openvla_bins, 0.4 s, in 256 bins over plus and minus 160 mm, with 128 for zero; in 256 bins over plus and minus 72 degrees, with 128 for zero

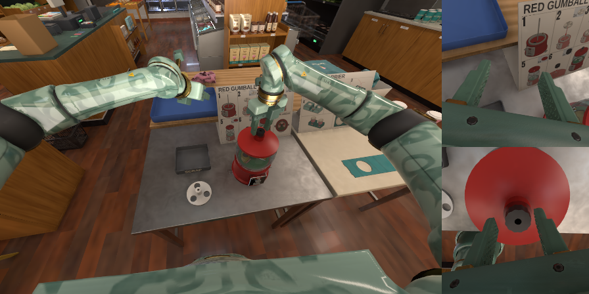R 140 -64 523, 1 64 77, 91 -32 26, 46. L -83 -195 553, 27 -15 95, 94 26 -22, 60. Base. Camera 633, 0 -64 -77

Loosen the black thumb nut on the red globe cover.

130 134 136 128 137 139 106 128 128 128 128 128 128 139 128 128 128
